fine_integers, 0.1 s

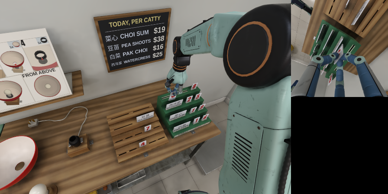R 488 -37 1046, -1 0 -100, 98 20 -1, 0, tips 0 -10 146, 6 5 145, -5 4 145. Base. Head -10 48. Camera 49 196 1535, 66 -12 -74, -18 -98 0
48800,-3691,104552,-19810,-24245,134,23,0,-1017,14616,587,480,14469,-516,411,14542,0,0,0,-1809,8401

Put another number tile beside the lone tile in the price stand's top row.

51847,-7985,104587,-19847,-24299,164,358,0,455,13734,-963,-549,13351,1050,-630,13330,-1,-2,0,-1809,8424
